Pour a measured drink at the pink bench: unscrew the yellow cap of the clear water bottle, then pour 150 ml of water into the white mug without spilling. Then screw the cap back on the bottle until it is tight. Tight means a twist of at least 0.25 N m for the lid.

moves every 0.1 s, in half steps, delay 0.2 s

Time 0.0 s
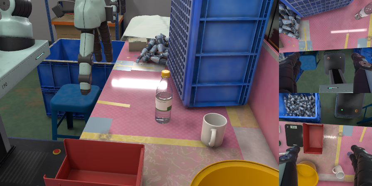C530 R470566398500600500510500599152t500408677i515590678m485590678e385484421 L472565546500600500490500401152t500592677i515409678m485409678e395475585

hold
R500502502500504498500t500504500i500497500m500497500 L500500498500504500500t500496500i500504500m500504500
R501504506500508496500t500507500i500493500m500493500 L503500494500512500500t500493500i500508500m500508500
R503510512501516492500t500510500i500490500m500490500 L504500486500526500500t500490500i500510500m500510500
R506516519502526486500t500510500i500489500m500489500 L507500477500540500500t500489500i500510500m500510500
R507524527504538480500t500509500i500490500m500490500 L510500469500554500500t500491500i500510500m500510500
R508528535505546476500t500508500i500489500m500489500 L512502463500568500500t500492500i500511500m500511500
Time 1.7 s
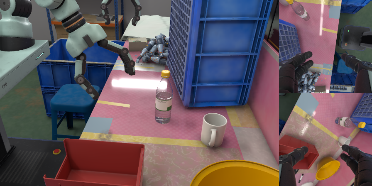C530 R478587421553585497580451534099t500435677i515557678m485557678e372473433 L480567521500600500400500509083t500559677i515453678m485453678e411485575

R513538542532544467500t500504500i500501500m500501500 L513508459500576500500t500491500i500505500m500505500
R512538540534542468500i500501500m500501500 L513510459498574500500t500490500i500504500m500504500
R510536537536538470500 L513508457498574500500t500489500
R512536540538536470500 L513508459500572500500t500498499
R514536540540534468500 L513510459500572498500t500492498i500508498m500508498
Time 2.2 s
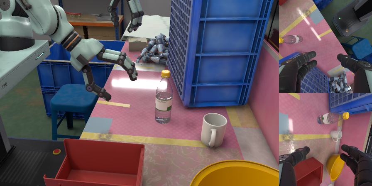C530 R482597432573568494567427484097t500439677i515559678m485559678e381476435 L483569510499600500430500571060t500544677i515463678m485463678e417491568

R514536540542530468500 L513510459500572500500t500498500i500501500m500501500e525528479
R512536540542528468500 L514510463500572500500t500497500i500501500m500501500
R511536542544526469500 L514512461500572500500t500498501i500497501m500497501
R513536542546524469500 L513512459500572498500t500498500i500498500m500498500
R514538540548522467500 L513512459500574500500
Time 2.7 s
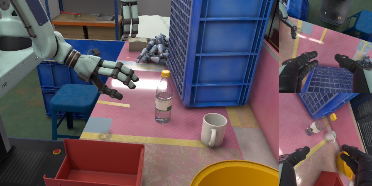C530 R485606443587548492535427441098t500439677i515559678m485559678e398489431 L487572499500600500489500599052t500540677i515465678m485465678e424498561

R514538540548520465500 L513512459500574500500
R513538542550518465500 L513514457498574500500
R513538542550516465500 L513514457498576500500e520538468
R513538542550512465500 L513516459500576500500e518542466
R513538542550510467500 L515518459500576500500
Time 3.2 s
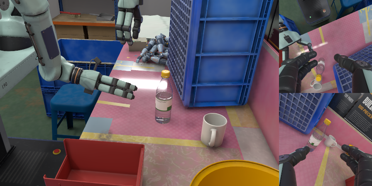C530 R489615453597524491503456410098t500439677i515559678m485559678e418517425 L490575488500600500554500584052t500538677i515464678m485464678e428506551

R512534536548508469500 L513516459500572500500
R511528529539504472500 L510512465500562498500
R509522523531502477500 L507510473500548498500
R506516517520502486500 L506506483500534500500
R503508510511500491500 L503504492500520500500
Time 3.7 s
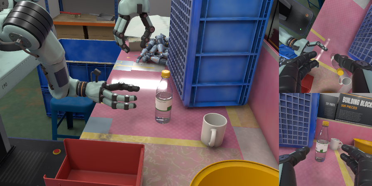C530 R492623462599503490490495401098t500439677i515559678m485559678e425550416 L493579478500600500592500540052t500538677i515464678m485464678e430515541

hold
L500500500
R500500500500500500500
hold
Rt500501500i500498500m500498500
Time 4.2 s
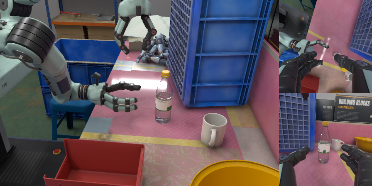C530 R492624463599500489489500401098t500439677i515559678m485559678e426555415 L494580477500600500595500531052t500538677i515464678m485464678e430516539

R508500501t500504500i500495500m500495500
R518502500e506488515
R536504500t500504500i500496500m500496500
R550506502
R562508501
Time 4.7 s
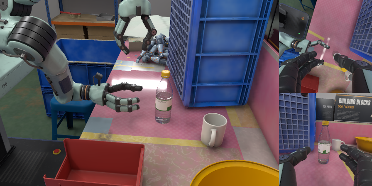C530 R496625464599500489489500401090t500443677i515555678m485555678e427553418 L494580477500600500595500531052t500538677i515464678m485464678e430516539

R566506499t500499500i500499500m500499500
R565504497t500504500i500495500m500495500
R559502496t500500499i500498500m500498500e509486529
R549500497t500503500i500495500m500495500e507488525
R540498498t500505500i500496500m500496500e506490521
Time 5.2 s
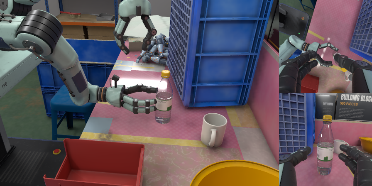C530 R513626463599499489489500401084t500445677i515552678m485552678e430551426 L494580477500600500595500531052t500538677i515464678m485464678e430516539

R528500497t500505500i500495500m500495500
R518500498t500505500i500495500m500495500
Rt500505500
hold
Rt500510499i500493499m500493499
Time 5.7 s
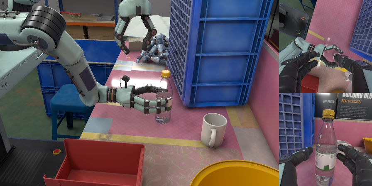C530 R520626462599500489489500401072t500451677i515546678m485546678e430550429 L494580477500600500595500531052t500538677i515464678m485464678e430516539

Rt500502500i500498500m500498500
Rt500503500i500495500m500495500
Rt500504500i500501500m500501500
Rt500505500
Rt500505500i500501500m500501500
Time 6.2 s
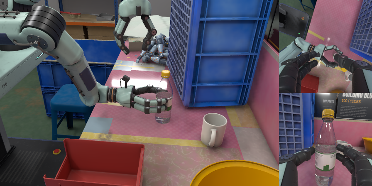C530 R520626462599500489489500401062t500457677i515542678m485542678e430550429 L494580477500600500595500531052t500538677i515464678m485464678e430516539

Rt500505499i500495500m500495500
Rt500512497i500488498m500488498
Rt500520495i500482497m500482497
Rt500519495
Rt500520495i500483497m500483497
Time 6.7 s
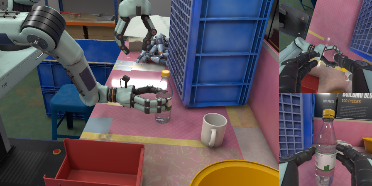C530 R520626462599500489489500401056t500462676i515541678m485541678e430550429 L494580477500600500595500531052t500538677i515464678m485464678e430516539

R500500500i500483497m500483497
Rt500519495
hold
Lt500499500i500501500m500501500
R500496500
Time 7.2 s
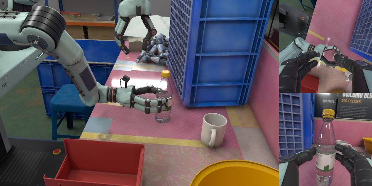C530 R520626462599500489489500401052t500464676i515538678m485538678e430550429 L494580477500600500595500531052t500538677i515464678m485464678e430516539

R498492502 Lt500493499i500506499m500506499
R485486508 Lt500498500i500502500m500502500
R470484517 Lt500495499i500504499m500504499
R451486527 Lt500501501i500500501m500500501
R438492535
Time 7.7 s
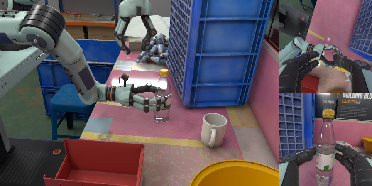C530 R517624464599500489489500401052t500464676i515538678m485538678e430549428 L494580477500600500595500531044t500534676i515467678m485467678e430516539

R427496540e501520494
R423498544
R429500540 L500506500
R438504533 L500514498
R457508525 L502526498
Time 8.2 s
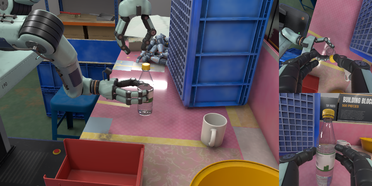C530 R499623474599501489489500401052t500464676i515538678m485538678e430554425 L494580477500600500595500532045t500535677i515467678m485467679e430516539

R474512515 L504536498
R489510507 L502546500
R496508502 L502548500
L500542500
R500500500 L500536498
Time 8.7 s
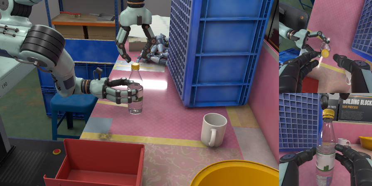C530 R492626478599500489489500401052t500464676i515538678m485538678e430562424 L494590477500600501595500532045t500535677i515467679m485467679e432519540

L500528500
L500522500e507512511
L500512500
L500508500
hold
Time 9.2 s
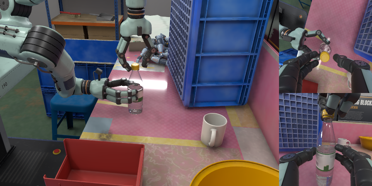C530 R492626478599500489489500401052t500464676i515538678m485538678e430562424 L494597477500600500595500532045t500535677i515467679m485467679e434522542

L498502500
hold
hold
hold
L502498502t500496500i500504500m500504500
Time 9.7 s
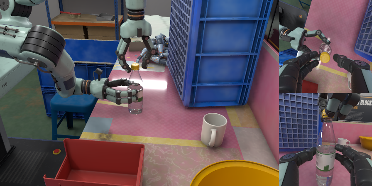C530 R492626478599500489489500401052t500464676i515538678m485538678e430562424 L494598477500600500595500531045t500535677i515467679m485467679e434522542

Lt500496499i500503499m500503499
L502500502t500488497i500510498m500510498
Lt500497500i500503500m500503500
Lt500496500i500504500m500504500
Lt500498501i500503501m500503501
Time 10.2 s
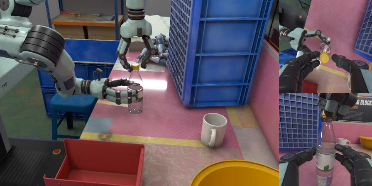C530 R492626478599500489489500401052t500464676i515538678m485538678e430562424 L495598477500600500595500531030t500526675i515474677m485474677e435522542

Lt500496500i500504500m500504500
Lt500496500i500505500m500505500
Lt500496500i500499500m500505500
Lt500501500i500499500m500505500
Lm500505500
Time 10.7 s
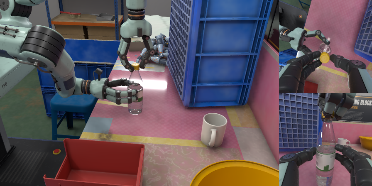C530 R492626478599500489489500401052t500464676i515538678m485538678e430562424 L495598477500600500595500531024t500524676i515476678m485478678e435522542

Lt500493498i500508498m500505498
Lt500482493i500515495m500511495
L500500500500498500500t500482494i500513496m500510496
L500498500500492500500i500513496m500511496
L500498500500482500500t500483494i500514496m500512496
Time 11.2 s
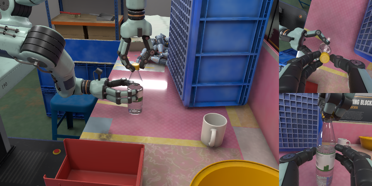C530 R492626478599500489489500401052t500464676i515538678m485538678e430562424 L495598477500600500595500532021t500522676i515477678m485481677e435522542

L500498502500470500500i500514495
L500498502500462500500
L500498502500454500500t500483493i500515495m500513495
L500498502500448498500t500481492i500517494m500515494
L500498502500440498500t500478490i500518493m500517493
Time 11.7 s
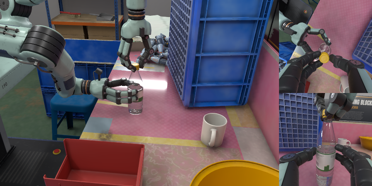C530 R492626478599500490490500401052t500464675i515539678m485539678e430562424 L495598477499600500582500557019t500521676i515478678m485481678e434522542

Rt500516496i500484496m500483496 L500498502500432500500t500477490i500519493m500519493
R500500500 L500498502500424500500
L500498504500424500500e500498504
L500498502500450500500
L500498502500480500500
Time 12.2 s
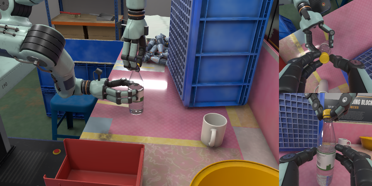C530 R492626478600500490490500400051t500465675i515538678m485538678e430561424 L495598478500600500535500594019t500521676i515478678m485481677e434520542

L500498500
hold
hold
hold
hold
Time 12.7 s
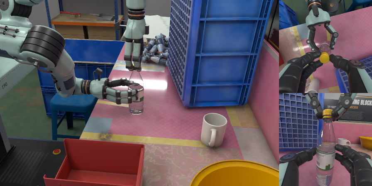C530 R492626478599500490490500401051t500464675i515538678m485537678e430562424 L495598478500600500527500596019t500521676i515478678m485482677e434521542

hold
L498496500
hold
hold
hold
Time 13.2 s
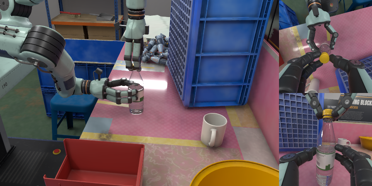C530 R492626478599500489489500401051t500464675i515538678m485537678e430562424 L495598478500600500527500596019t500521676i515478678m485482677e434520542

L500498500500462500500e487486489
L498498502500426500500e477472475
L496498502500410500500e469466468
L498496502500410500500
L498498500500412500500
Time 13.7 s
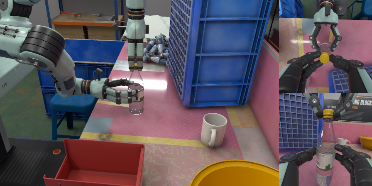C530 R492626478599500489489500401051t500464676i515538678m485537678e430562424 L494597478500600500485500599019t500521676i515478678m485482677e430516538

L498498500500414500500
L496496500500414500500
L496498500500412500500
L498498500500412500500
L498496498500412500500
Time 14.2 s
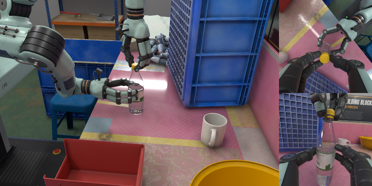C530 R492626478599500489489500401051t500464675i515538678m485537678e430562424 L494597478500600500419500558019t500521676i515478678m485482677e427514535

L498498498500410500500
L498498498500410500500
L498496498500410500500
L500498498500408500500
L500498498500408500500
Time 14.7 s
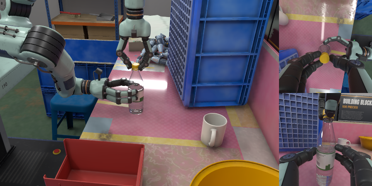C530 R492626478599500489489500401051t500464675i515538678m485537678e430562424 L493597477500600500402500480019t500521676i515478678m485482677e425512532

L500496498500408500500
L500496498500410500500
L500498498500410500500
L500498498500408500500
L500498498500406500500
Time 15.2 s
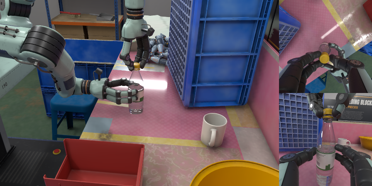C530 R492626478599500489489500401051t500464676i515537678m485537678e430562424 L494597477500600500449500414019t500521676i515478678m485482677e422512527

L502498498500406500500
L502496500500406500500
L502498500500404500500
L502498500500404500500
L502498500500406500500
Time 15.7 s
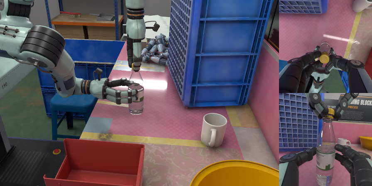C530 R492626478599500489489500401051t500464676i515537678m485537678e430562424 L494597477500600500532500405019t500521676i515478678m485482678e420513523

L502498502500432500500
L500498500500470500500
hold
hold
L500500502
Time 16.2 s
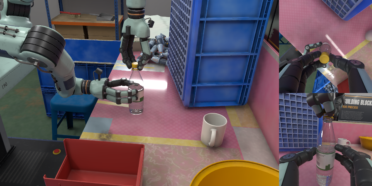C530 R492626478599500489489500401051t500464676i515537678m485537678e430562424 L494597476500600500572500431019t500521676i515478678m485482677e418513520

hold
hold
L500496500
L500494500
L500492500
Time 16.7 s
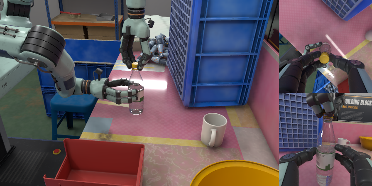C530 R492626478599500489489500401051t500464676i515537678m485537678e430562424 L494597477500600500572500431019t500521676i515478678m485482677e418513520

L500490500
L500480500
L502466498500500498500
R500496500 L507448493499500494500
R500492498 L512440481495500489500
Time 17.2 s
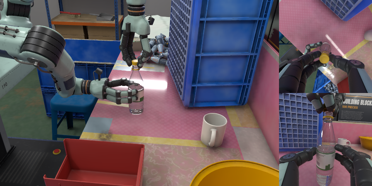C530 R492626478599500489489500401051t500464676i515537678m485537678e430562424 L495592476500600500572499431019t500521676i515478678m485482677e418512521

R502488496496500500500 L524444466490500483500
R507482493492502501500 L533456455487500476500
R514480485490506501500e501472506 L540472450485500472500
R519480478486508502500e501466508 L540484450485500470500
R524480468480510502500e501460508 L533492457487500474500
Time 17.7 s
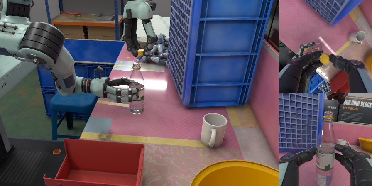C530 R494623476599500487487495401051t500464676i515537677m485537678e430558424 L502579467517598491571481432019t500521676i515478678m485482677e415508520

R528480463475510503500e499464508 L522494468490500481500
R535484458473512505500e499464510 L512496485
R537488454473514507500e500464516
R540488448473514507500 L502500500498500498500
R540488448471514507500
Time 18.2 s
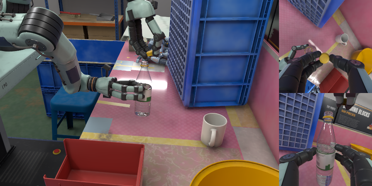C530 R502619465597501478478473406051t500464676i515537677m485537678e430548427 L508578460530594484567468433019t500521676i515478678m485482677e412506519

R540490446471514507500
R540494444473514509500
R542494444473514509500
R543494442473514511500
R542496444473514511500
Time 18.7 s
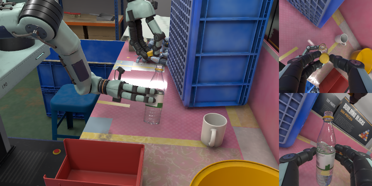C530 R513618450594500465470449419051t500464676i515537677m485537678e430542431 L508578460531594484567467434019t500521676i515478678m485482677e412506519

R543498442474514513500
R542500444474514513500
R542500444474514513500
R542504444474514513500
R542504444474514515500
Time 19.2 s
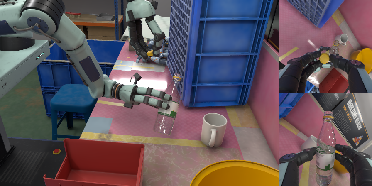C530 R524618435589501454468428438051t500464676i515537677m485537678e430541435 L508578460531594484567467434019t500521676i515478678m485482677e412506519

R540504446474514515500
R538504450474514515500
R538506450476514517500
R536506452476512517500
R531506459478512516500
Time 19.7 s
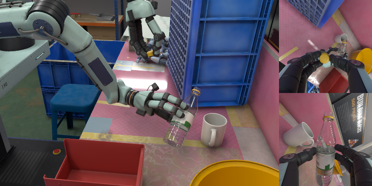C530 R535619420582500442473412461051t500463676i515537677m485537678e432545439 L508578460531594484567467434019t500521676i515478678m485482677e412506519

R526506465482510514500
R523506474485508512500
R516504480489506511500
R510502487493504507500t500521495i500484497
R505498491496504504500
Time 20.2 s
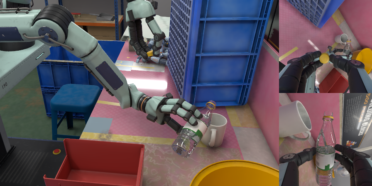C530 R542621411576501436481405477051t500463676i515537677m485536677e434552442 L508578460531594484567467434019t500521676i515478678m485482677e412506519

hold
R500498500498500502500
hold
hold
hold
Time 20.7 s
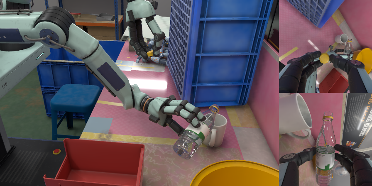C530 R542621410576501434483404479051t500463676i515536678m485536677e434553442 L508578460531594484567467434019t500521676i515478678m485482677e412506519

hold
hold
L498500502
hold
hold
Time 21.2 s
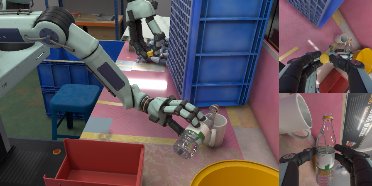C530 R542621410576501434483404479051t500463676i515536678m485536677e434553442 L508578460531594484567467434019t500521676i515478678m485482677e412505519

hold
L500500500
hold
R502500500498500500500
R502500502496500502500
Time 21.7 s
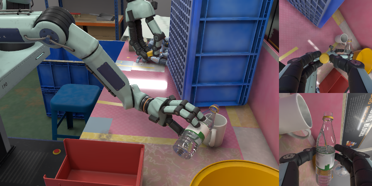C530 R542621410576501434483404479051t500463676i515536678m485536677e434553442 L508578460531594484567467434019t500521676i515478678m485482677e412505519

R502500502493500505500
R500500500493500507500
R498500500491500507500
R498500500491500507500
R498500500491500507500
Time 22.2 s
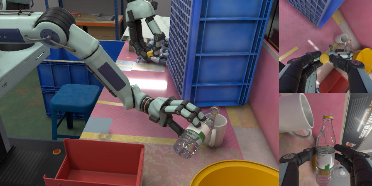C530 R543622410575500434487402484051t500463676i515536678m485536677e434553443 L508578460531594484567467434019t500521676i515478678m485482677e412505519

R498498498491500507500
R498498500491500507500
R500496500491500507500
R500496502491500507500
R500494500493500505500
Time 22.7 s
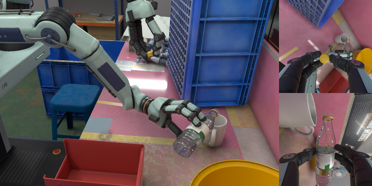C530 R542622409576500434493401491051t500463676i515536678m485536677e434553444 L508578460531594484567467434019t500521676i515478678m485482677e412505519

R500496500496500504500
R500496500
R500498502498500502500
hold
hold
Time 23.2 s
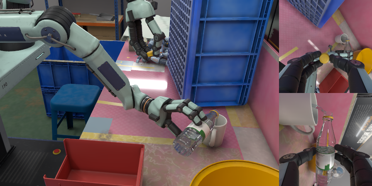C530 R542622409576500434496400495051t500463676i515536678m485536677e434553444 L508578460531594484567467434019t500521676i515478678m485482677e412505519

hold
R500498500498500502500 Lt500478490i500520492m500517493
R500496500
hold
hold
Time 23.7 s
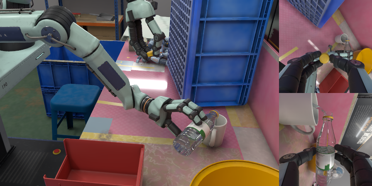C530 R543621409576500434497400496051t500463676i515536678m485536677e434552444 L508578460531594484567467434019t500521676i515478678m485482677e412505519

R498498500498500502500
hold
hold
hold
R500496500498500502500
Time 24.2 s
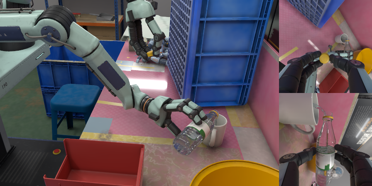C530 R542621409576501434498400497051t500463676i515536678m485536677e434552444 L508578460531594484567467434019t500521676i515478678m485482677e412505519

hold
hold
hold
R500498502498500500500
hold
